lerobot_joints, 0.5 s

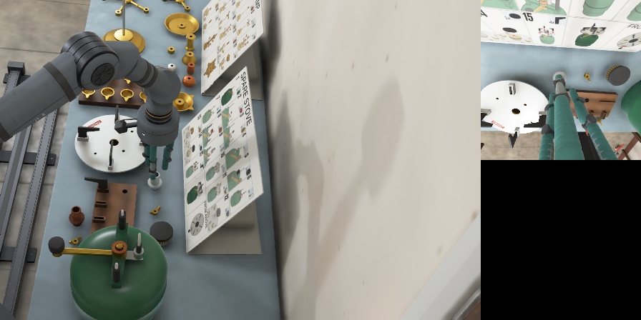R joints 5 -45 65 75 -12 46 -22, 567 278 89, 1 1 -100, 76 -65 0, 36. Torso joints 831. Camera 568 -783 1391, 13 64 -76, 99 -3 15
{"j1.pos": 5.1, "j2.pos": -44.9, "j3.pos": 64.9, "j4.pos": 74.6, "j5.pos": -11.8, "j6.pos": 46.5, "j7.pos": -22.2, "grip.pos": 28, "t1.pos": 831.4}

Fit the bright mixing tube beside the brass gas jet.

{"j1.pos": 4.8, "j2.pos": -44.4, "j3.pos": 67.5, "j4.pos": 73.4, "j5.pos": -11.3, "j6.pos": 44.7, "j7.pos": -21.8, "grip.pos": 28, "t1.pos": 831.4}
